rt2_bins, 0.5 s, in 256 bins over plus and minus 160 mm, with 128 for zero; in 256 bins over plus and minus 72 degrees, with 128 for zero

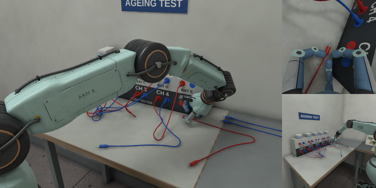R 657 -81 20, 20 59 -78, 95 8 31, 18, tips 0 -18 131, 14 8 131, -14 8 130. Base. Camera -153 -468 546, 71 56 -43, 61 -79 -3

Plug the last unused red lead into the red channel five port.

0 131 128 114 128 128 128 217 128 126 130 132 130 130 125 130 130 128 128 128
